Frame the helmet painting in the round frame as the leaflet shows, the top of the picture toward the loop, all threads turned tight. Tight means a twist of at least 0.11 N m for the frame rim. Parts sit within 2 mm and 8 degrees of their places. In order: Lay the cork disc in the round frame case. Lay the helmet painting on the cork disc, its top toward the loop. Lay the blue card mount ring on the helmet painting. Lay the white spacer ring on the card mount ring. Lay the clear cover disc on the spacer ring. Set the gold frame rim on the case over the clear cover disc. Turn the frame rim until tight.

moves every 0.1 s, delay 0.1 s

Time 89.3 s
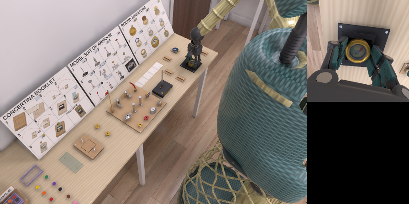C553 R564825578500600500438500579055e637671582

R501500500500511500500
R501500500500508500500
hold
hold
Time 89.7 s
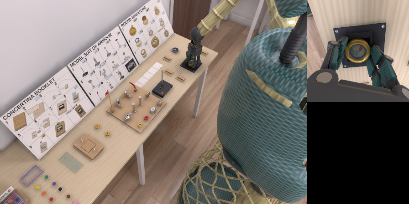C553 R564825578500600500451500587055e637671582

R500500500
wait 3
R500500500500500500512
hold
hold
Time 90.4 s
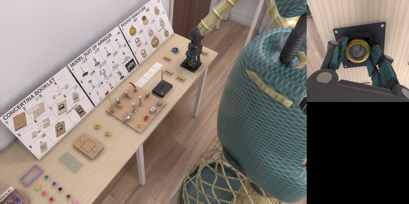C553 R565825578500600500451500587059e637671582

R500499499
hold
R500494499
R500487500
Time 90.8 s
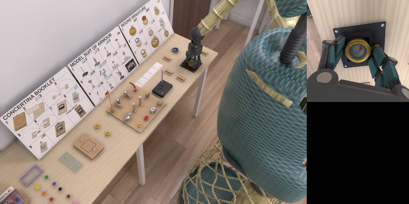C553 R565825578500600500451500587068e638671581

R500475500
R500464500e519480496
R501459500e523479495
R501460499e523481495
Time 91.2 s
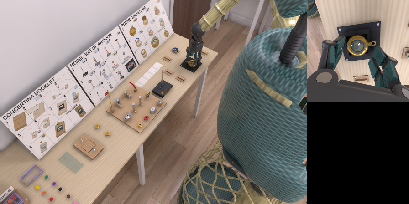C553 R565813578500600500451500587067e645663580

R500468499e517485496
R499478500e510490497
R499488500e504494498
Re501498499
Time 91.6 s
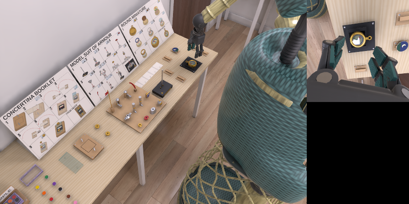C553 R565800578500600500451500587067e651658578

hold
R500500499501500500500
hold
hold
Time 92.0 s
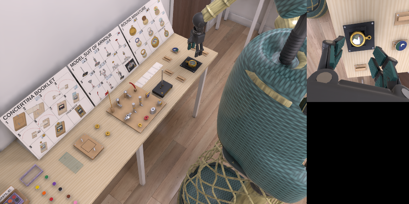C553 R565800578500600500451500587067e651658578

hold
hold
hold
hold
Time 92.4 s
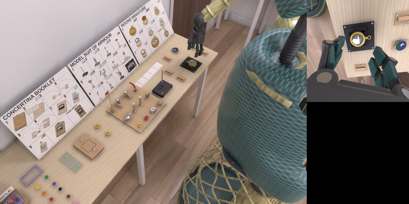C553 R565800578500600500451500587067e651658578

hold
hold
hold
hold
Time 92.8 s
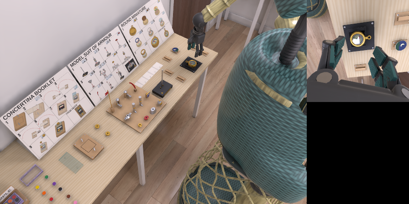C553 R565800578500600500451500587067e651658578

done
